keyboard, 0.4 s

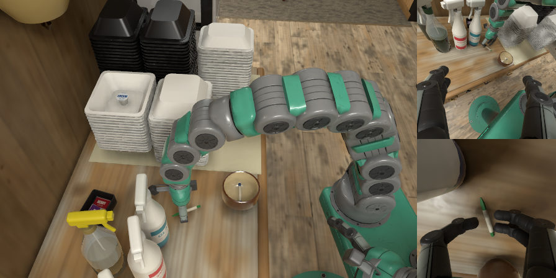R -78 887 485, 0 100 0, -16 0 99, 23, tips 0 -21 130, 12 20 131, -12 19 130. L 185 573 216, -50 69 53, 55 -22 81, 126, tips 0 75 145, 12 -74 147, -12 -74 147. Camera 911, 0 76 65, 100 0 0

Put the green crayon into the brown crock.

R> a3 f21 x1
